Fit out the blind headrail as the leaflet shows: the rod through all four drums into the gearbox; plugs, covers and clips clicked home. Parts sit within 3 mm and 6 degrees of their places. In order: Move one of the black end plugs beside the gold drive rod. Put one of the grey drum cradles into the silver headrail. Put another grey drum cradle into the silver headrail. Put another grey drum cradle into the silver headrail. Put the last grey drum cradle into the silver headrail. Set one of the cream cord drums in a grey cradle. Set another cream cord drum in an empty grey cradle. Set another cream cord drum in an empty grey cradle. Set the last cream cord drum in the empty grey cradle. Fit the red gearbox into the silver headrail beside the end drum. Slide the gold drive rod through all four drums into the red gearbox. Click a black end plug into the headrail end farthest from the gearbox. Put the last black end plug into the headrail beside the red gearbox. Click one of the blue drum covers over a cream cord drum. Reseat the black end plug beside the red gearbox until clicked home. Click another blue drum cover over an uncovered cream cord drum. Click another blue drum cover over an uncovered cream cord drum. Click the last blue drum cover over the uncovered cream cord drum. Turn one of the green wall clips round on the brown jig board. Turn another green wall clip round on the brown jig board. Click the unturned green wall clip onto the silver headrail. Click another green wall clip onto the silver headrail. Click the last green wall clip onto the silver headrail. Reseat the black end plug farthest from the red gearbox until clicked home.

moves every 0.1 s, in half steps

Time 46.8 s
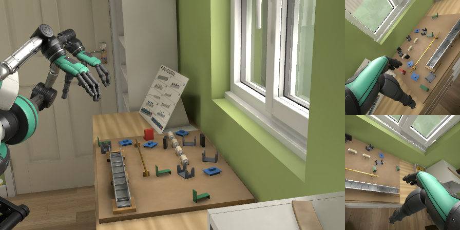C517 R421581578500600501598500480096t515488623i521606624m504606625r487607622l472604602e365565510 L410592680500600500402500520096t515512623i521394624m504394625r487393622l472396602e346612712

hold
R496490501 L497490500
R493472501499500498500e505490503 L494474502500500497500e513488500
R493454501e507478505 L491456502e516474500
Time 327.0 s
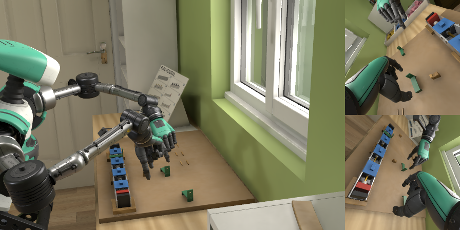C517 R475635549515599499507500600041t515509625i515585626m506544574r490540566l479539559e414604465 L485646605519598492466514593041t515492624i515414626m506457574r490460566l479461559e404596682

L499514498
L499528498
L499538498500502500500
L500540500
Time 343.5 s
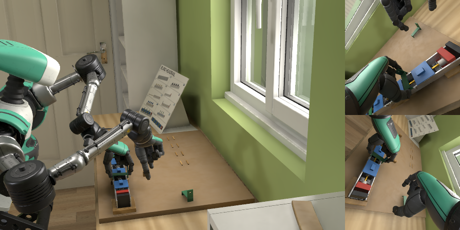C517 R475635549515599499507500600041t515509625i515585626m506544574r490540566l479539559e414604465 L449649577503599511402505482032t515487624i516424625m506455562r489457556l478458551e416572648

L497502500t503480497e499496498
L499506498e500498497
L500508500e501500492
L500510497509500498500
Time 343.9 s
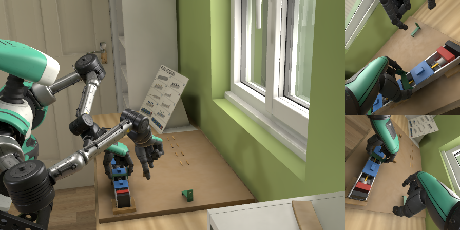C517 R475634549515599499507500600041t515509625i515585626m506544574r490540566l479539559e414604465 L448650577504599512402506482032t516487624i515425625m506455562r489457556l478458551e416572648

L499514496516500495500
L502500499500500500500
hold
hold
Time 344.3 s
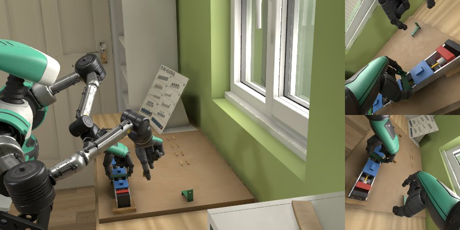C517 R475635548515599499507500600041t515509625i515585626m506544574r490540566l479539559e414604465 L449650577504599513402507482032t516487624i516425625m506455562r489457556l478458551e416572646

hold
hold
hold
hold
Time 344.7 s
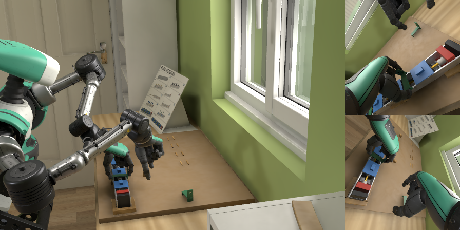C517 R475635548515599499507500600041t515509625i515585626m506544574r490540566l479539559e414604465 L449650577504599513402507482032t516487624i516425625m506455562r489457556l478458551e416572646

L500496500t501478497
L500490500
L500488500
L498488501
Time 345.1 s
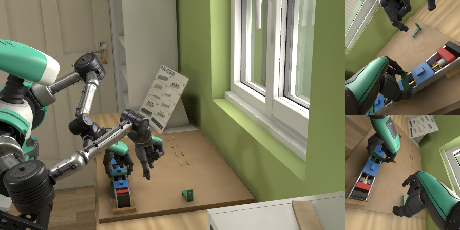C517 R475635548515599499507500600041t515509625i515585626m506544574r490540566l479539559e414604465 L449648577504599513402507482032t516487624i516425625m506455562r489457556l478458551e416571647

L498488501
L500488500
L500492500497500502500
L502498503495502507500
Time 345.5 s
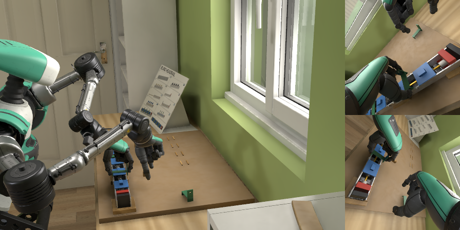C517 R475635548515599499507500600041t515509625i515585626m506544574r490540566l479539559e414604465 L449646577503599512402505482032t516487624i516425625m506455562r489457556l478458551e415571648

L502502503
hold
hold
hold
hold
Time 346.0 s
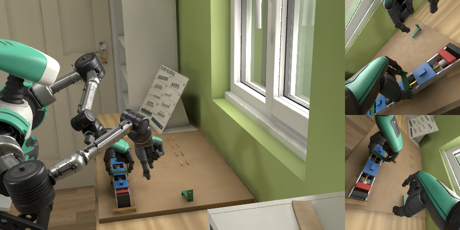C517 R475635548515599499507500600041t515509625i515585626m506544574r490540566l479539559e414604465 L449647578501599511402503483032t516487624i516425625m506455562r489457556l478458551e415571649

L500500500
L500502497504500502500
L500506497507498502500
L499508498
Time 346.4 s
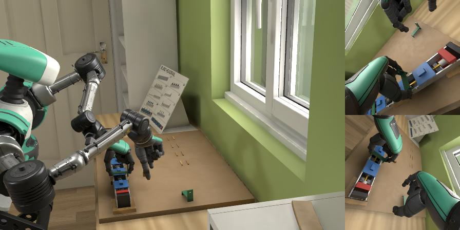C517 R475635548515599499507500600041t515509625i515585626m506544574r490540566l479539559e414604465 L449648577500599514402503482032t516487624i516425625m506455562r489457556l478458551e416572647

L497510500
L498508501
L497504502
L497502502
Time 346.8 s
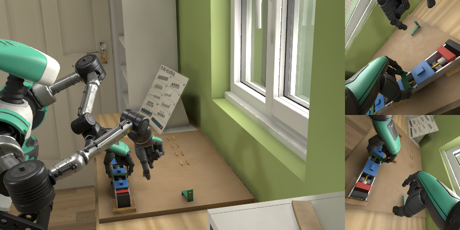C517 R475635549515599499507500600041t515509625i515585626m506544574r490540566l479539559e414604465 L449649578500599514402503482032t516487624i516425625m506455562r489457556l478458551e416572647

L497502500
L499504498
L499508498
L499510498506502498500e501494482
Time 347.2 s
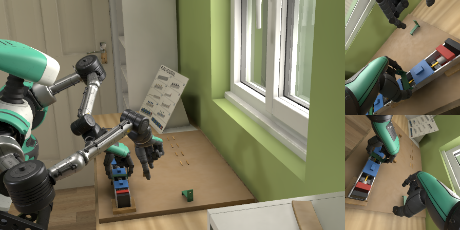C517 R475635549515599499507500600041t515509625i515585626m506544574r490540566l479539559e414604465 L449651578501599515402503482032t516487624i516425625m506455562r489457556l478458551e416573647

L499510496515502496500
L498508494518500494500
L498508494518500494500
L499506498512500496500
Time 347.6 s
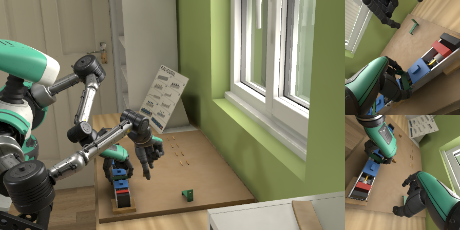C517 R475635548515599499507500600041t515509625i515585626m506544574r490540566l479539559e414604465 L448652577505596526402509484032t515487624i516425625m506455562r489457556l478458551e417572639

L500504500506500498500
hold
hold
hold
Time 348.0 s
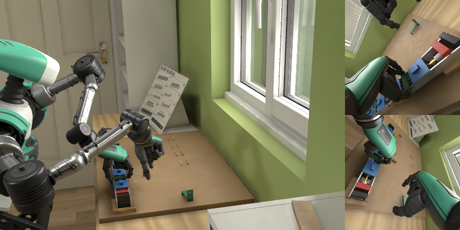C517 R475635549515599499507500600041t515509625i515585626m506544574r490540566l479539559e414604465 L448652577505596528402510484032t515487624i516425625m506455562r489457556l478458551e417571637

hold
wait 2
L498510501
L498518501
L498524501
